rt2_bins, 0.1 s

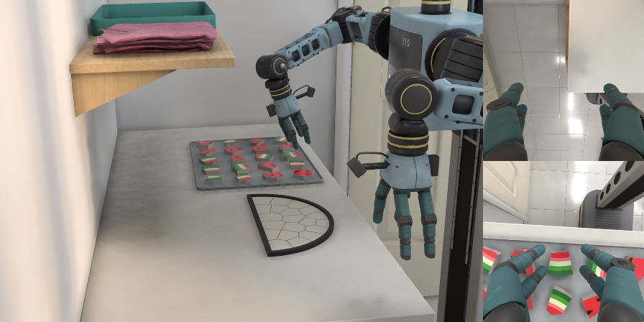R 273 -371 65, -34 -1 -94, -7 100 1, 51, tips 19 -34 131, 19 33 131, -19 33 131, -19 -33 131. L 281 479 162, 0 0 -100, 0 -100 0, 112, tips 19 66 131, 19 -66 131, -19 -66 131, -19 66 131. Base. Camera 637 1388 602, -11 -94 -32, -99 12 -2

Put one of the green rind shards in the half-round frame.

0 128 128 126 128 128 128 139 128 128 128 128 128 128 128 128 128 128 128 128 128 128 128 128 128 128 0 128 128 128 128 128 128 128 128 128 128 128 128 128 128 128
